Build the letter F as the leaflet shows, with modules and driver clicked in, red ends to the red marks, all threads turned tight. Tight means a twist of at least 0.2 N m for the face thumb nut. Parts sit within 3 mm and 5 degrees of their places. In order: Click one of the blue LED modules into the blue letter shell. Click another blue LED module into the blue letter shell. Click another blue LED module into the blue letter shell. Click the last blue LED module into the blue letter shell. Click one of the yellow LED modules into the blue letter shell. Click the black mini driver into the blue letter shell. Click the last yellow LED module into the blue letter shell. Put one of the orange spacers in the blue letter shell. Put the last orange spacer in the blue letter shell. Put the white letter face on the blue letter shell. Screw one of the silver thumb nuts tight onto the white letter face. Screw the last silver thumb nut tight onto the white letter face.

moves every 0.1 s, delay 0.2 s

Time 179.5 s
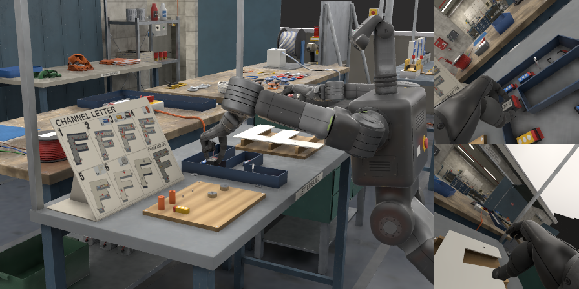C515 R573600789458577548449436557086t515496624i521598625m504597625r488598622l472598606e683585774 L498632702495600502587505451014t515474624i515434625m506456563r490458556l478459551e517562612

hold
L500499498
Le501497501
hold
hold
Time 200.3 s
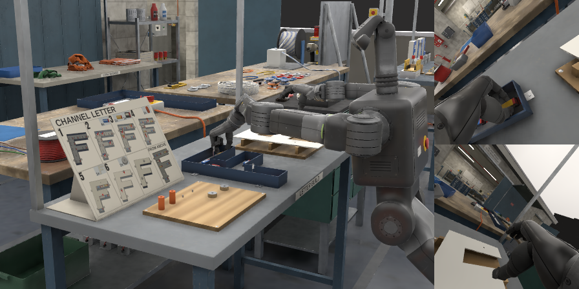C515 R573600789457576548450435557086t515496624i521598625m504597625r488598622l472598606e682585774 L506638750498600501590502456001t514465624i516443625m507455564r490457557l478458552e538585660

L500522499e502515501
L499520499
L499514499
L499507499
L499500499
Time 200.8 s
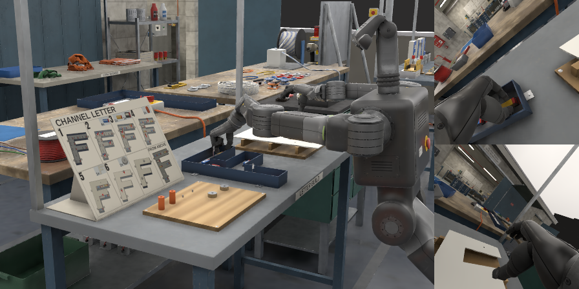C515 R574600789457576548449436557086t515496624i521598625m504597625r488598622l472598606e682585774 L506638750498600501590503456000t514464623i516443625m507455563r490457556l478458551e539587660

L500496499
L500495499
hold
hold
hold
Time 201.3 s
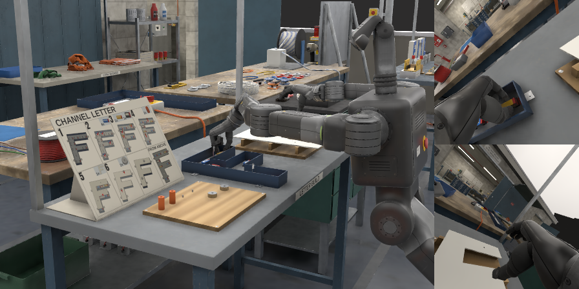C515 R573600790458577548449436558086t515496624i521598625m504597625r488598622l472598606e682585774 L505638750499600500590501456000t514464623i516442625m507455563r490457556l478458551e538586659

hold
L500490498t506465482i508536479
L500481498t505472487i506530485
L501467496t504476490i505526488
L502461492t503478492i504523490
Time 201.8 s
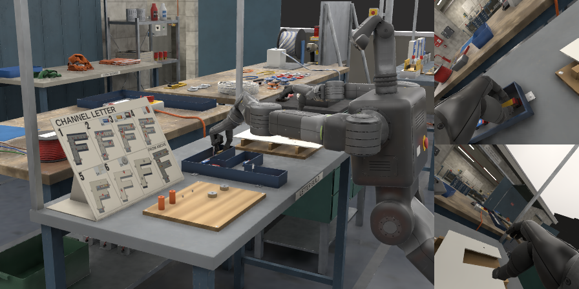C515 R573600790457577548449436558086t515496624i521598625m504597625r488598622l472598606e683585774 L505634750499600500590501456001t514464624i516442625m507455563r490457556l478458551e538584659

L503465476t503481493i504521491e481479478
L504478458t503482494i503519493e468484460
L504490445t503483494i502518493e464492449
L505497442500501499500i502517493e469496448
L506499441t503484495i501516494e474499447
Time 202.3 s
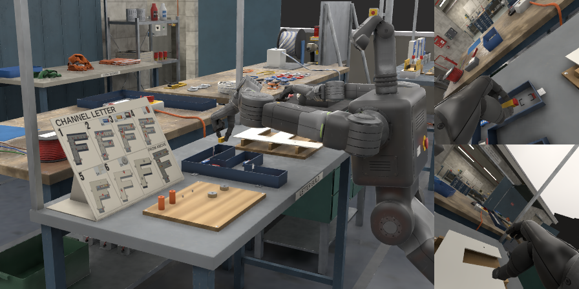C515 R573600790457577548449436558086t515496624i521598625m504597625r488598622l472598606e682585774 L507620739499600501590502456002t514466624i518443626m507455563r490457556l478458551e530577650

L507500441499501500500i502515494e479500449
L507501441t503485495e482503447
L506501441499501499500e487501449
L506500442e490501446
L506500441t502485495i502514495e494500446
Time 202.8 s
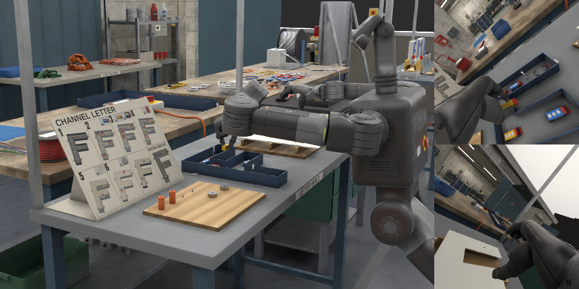C515 R573600789457577548449436558086t515496624i521598625m504597625r488598622l472598606e683585774 L510620706498600501589502454002t515466624i516443625m507455563r490457556l478458551e515576616

L507501441
L507500441500501500500
L507500441
L506501441499501499500
L506501441499501499500e516502441
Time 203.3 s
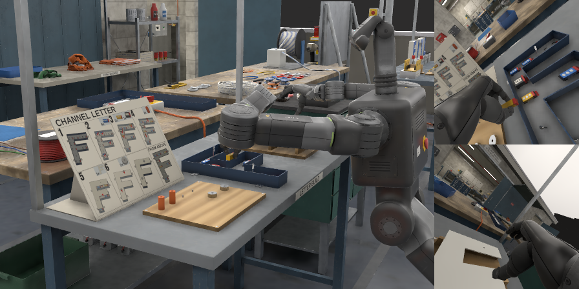C515 R573600789457577548449436557086t515496624i521598625m504597625r488598622l472598606e683585774 L513620677498600501588502453002t515466624i516442626m507455563r490457556l478458551e515577587

L506500441e522501439
L506499442e527504439
L507501444499501499500e533504440
L506506450e535507446
L505511458500501500500
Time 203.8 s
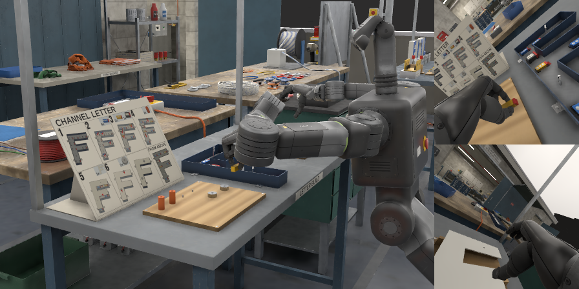C515 R573600789458577548449436558086t515496624i521598625m504597625r488598622l472598606e683585774 L517620647499600501588501452002t515466624i516442626m507455563r490457556l478458551e527579556

L503521473
L500524488
L499524497
L499521500
L500515500
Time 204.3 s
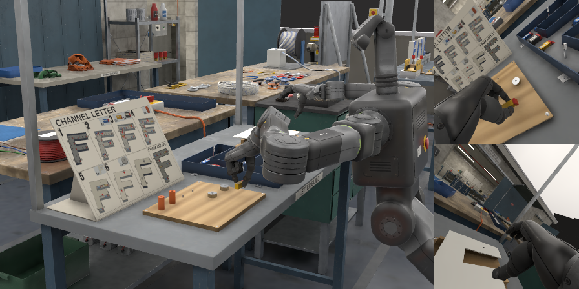C515 R573600789457577548449436557086t515496624i521598625m504597625r488598622l472598606e683585774 L518630634499600501587501451002t515466624i516442626m507455563r490457556l478458551e538584542

L500511500
L500507500
L500505500
hold
hold
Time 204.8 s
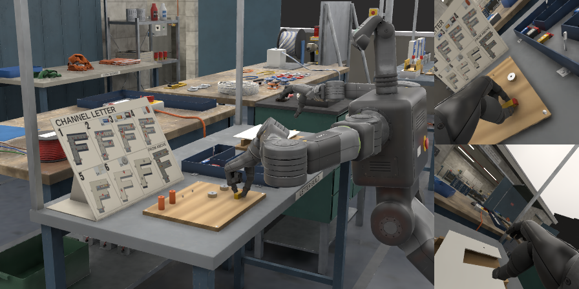C515 R573600789457577548449436557086t515496624i521598625m504597625r488598622l472598606e683585774 L518636635499600501587501451002t515466624i516442626m507455563r490457556l478458551e538585542

hold
Lt501493498i501507498
L500500500t500499500i500500501
Lt500501500i500499500
Lt500501500i500499500
Lt500502500i500498499
Lt500503500i499497500
Lt501507500i499491499m500501504r500502504l500501503
L500498499t501507500i500493500r500501504
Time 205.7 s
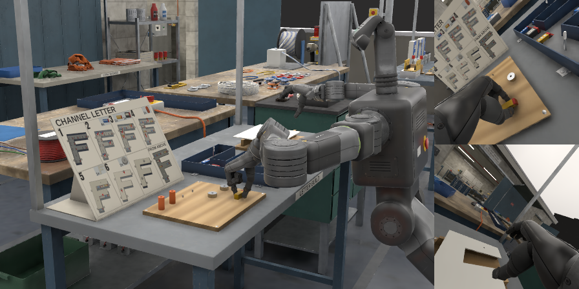C515 R573600789457577548449436557086t515496624i521598625m504597625r488598622l472598606e683585774 L518636635499600501587501451006t514468624i516440626m507455563r490457556l478458551e538585542

L500492499t501504500i500495500m500501508r500502507l501502506
L499485500500501499500t500501500i500499500l501501503
L498477500502509497500t500499500m500499504r500501505l500500503
L496474500505518495500i500501500m500500502r500500502l500500502
L494481500508525494500m500500502r500500502
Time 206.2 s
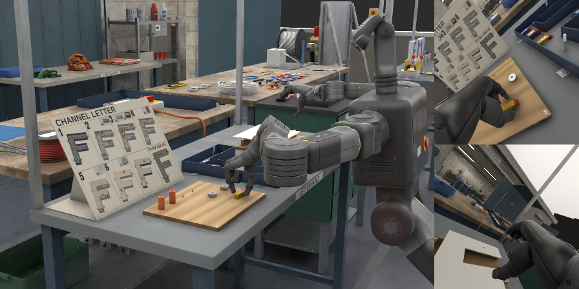C515 R573600789457577548449436557086t515496624i521598625m504597625r488598622l472598606e683585774 L518632635500600501586500449016t515475624i515432626m507457571r490460563l478460556e539584541

L493491501509529492500
L492498501509530491500m499500502l501500501
L491499502508531490500
L491500503507531490500
L492500504506532489500l500501501
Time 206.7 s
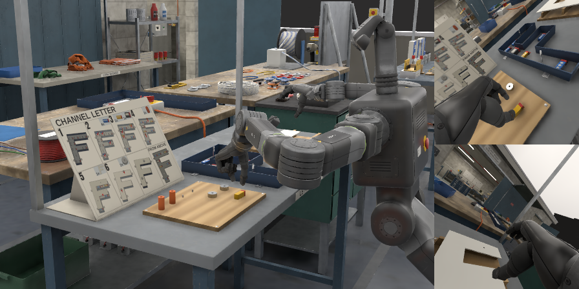C515 R573600789457576548449436557086t515496624i521598625m504597625r488598622l472598606e683585774 L515626635516598511554500416014t515474624i515433626m506457574r490460566l479460559e545584536

L492500504504532489500e473500525
L493500504503532488500
L493499505502532488500
L494500505500531488500
L494500505499529489500
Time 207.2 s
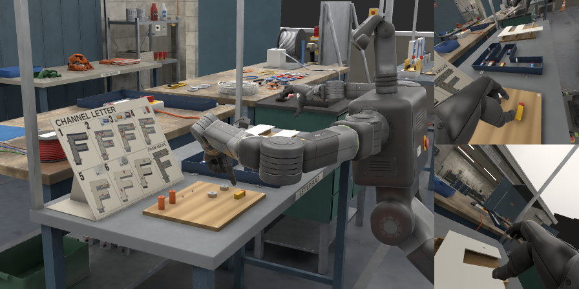C515 R573600789457576548449436557086t515496624i521598625m504597625r488598622l472598606e683585774 L512626637540591502501502400014t515474624i515433626m506457574r490460566l479461560e531585550

L495501504498526490500
L496501503498521492500
L498501501498515495500e487500528
L499500500499507497500
L500499499500502499500
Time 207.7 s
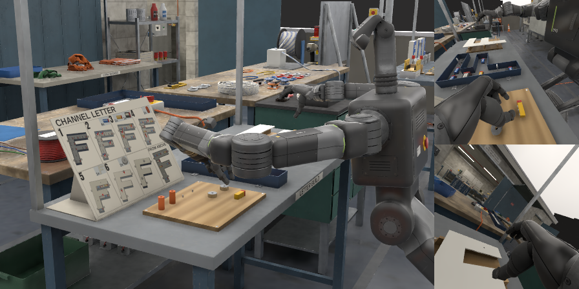C515 R573600789458577548449436557086t515496624i521598625m504597625r488598622l472598606e683585774 L509626638552583479457504410014t515474624i515433626m506457574r490460566l479461560e520588570

hold
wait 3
L501500500
hold
L501500500
hold
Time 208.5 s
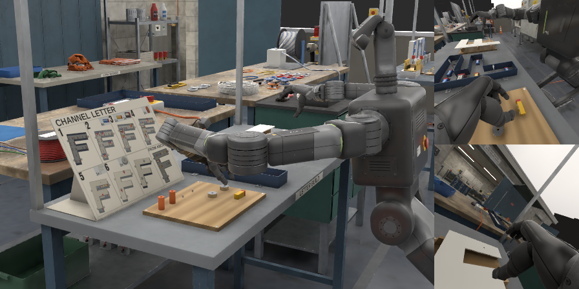C515 R573600789458577548449436557086t515496624i521598625m504597625r488598622l472598606e683585774 L509626638552582477454505411014t515474624i515433626m506457574r490460566l479461560e519588571

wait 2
L504499497500501500500t500505500i500495500
L509500495500503500500t500511500i500489500
L512500494500504500500t500513500i500487500
L512501494500503500500
L510509495500502500500
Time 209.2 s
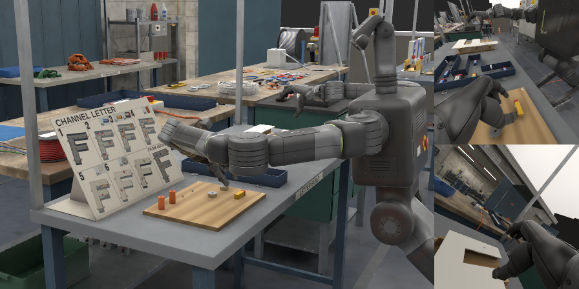C515 R573600789458577548449436557086t515496624i521598625m504597625r488598622l472598606e683585774 L512627637552582475451505413029t515484625i516422626m506457574r490460566l479461560e520588570

L508517495
L507519496
L505516497
L504511498
L503507498
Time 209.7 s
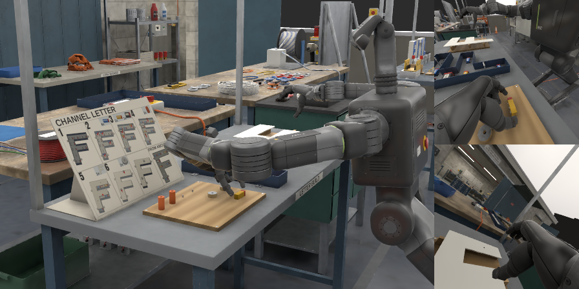C515 R573600789458577548449436557086t515496624i521598625m504597625r488598622l472598606e683585774 L515633635551582474449505414035t515488624i515419626m506457574r490460566l479461560e521590567

L502503499
hold
hold
hold
Lt499494500i499505500
hold
